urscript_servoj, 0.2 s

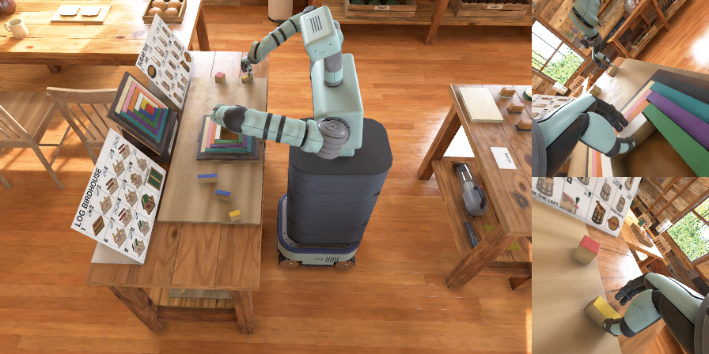R joints 3 94 -14 122 69 -88 127, 400 -489 866, 0 0 -100, 58 -82 0, 34, tips 13 16 104, 17 63 106, 4 63 105. L joints 112 19 -118 82 -13 16 107, 457 -135 855, 0 -10 -99, 0 99 -10, 20, tips 13 -22 104, 18 -54 105, 4 -55 105. Torso joints 219. Base. Camera 256 1052 2048, 2 -60 -80, -100 -3 -1
servoj([0.0583, 1.6437, -0.2522, 2.1248, 1.2125, -1.5305, 2.2079]) # right
rq_move(147) # right
set_thumb([0.013, 0.016, 0.104]) # right
set_index([0.017, 0.063, 0.106]) # right
set_middle([0.004, 0.063, 0.105]) # right
servoj([1.9528, 0.3316, -2.0560, 1.4352, -0.2293, 0.2754, 1.8713]) # left
rq_move(193) # left
set_thumb([0.013, -0.022, 0.104]) # left
set_index([0.018, -0.054, 0.105]) # left
set_middle([0.004, -0.055, 0.105]) # left
set_torso([0.219])
set_base([0.000, 0.000, 0.0000])

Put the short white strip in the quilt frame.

servoj([0.0578, 1.6449, -0.2516, 2.1268, 1.2128, -1.5315, 2.2100]) # right
set_thumb([0.012, 0.016, 0.104]) # right
set_middle([0.003, 0.063, 0.105]) # right
servoj([1.9729, 0.3410, -2.0563, 1.4498, -0.2241, 0.2782, 1.8779]) # left
rq_move(145) # left
set_thumb([0.013, -0.016, 0.104]) # left
set_index([0.018, -0.065, 0.105]) # left
set_middle([0.004, -0.065, 0.105]) # left
